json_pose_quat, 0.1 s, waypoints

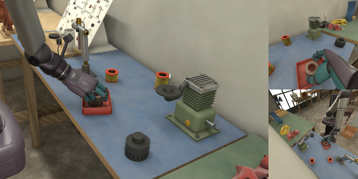R 465 149 29, 55 22 -80, 37 -93 0, 61, tips 15 9 125, 24 85 126, 6 85 126, -10 40 66, -21 39 59. Camera 11 -554 507, 59 65 -48, 77 -63 8
{"arm": {"position": [0.465, 0.149, 0.029], "rotation": [0.061, -0.933, -0.181, -0.307], "gripper": 0.061, "thumb": [0.015, 0.009, 0.125], "index": [0.024, 0.085, 0.126], "middle": [0.006, 0.085, 0.126], "ring": [-0.010, 0.040, 0.066], "little": [-0.021, 0.039, 0.059]}}

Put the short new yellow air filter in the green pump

{"arm": {"position": [0.465, 0.149, 0.058], "rotation": [0.058, -0.932, -0.179, -0.309], "gripper": 0.068, "thumb": [0.015, 0.003, 0.125], "index": [0.024, 0.092, 0.126], "middle": [0.006, 0.091, 0.126], "ring": [-0.010, 0.041, 0.066]}}
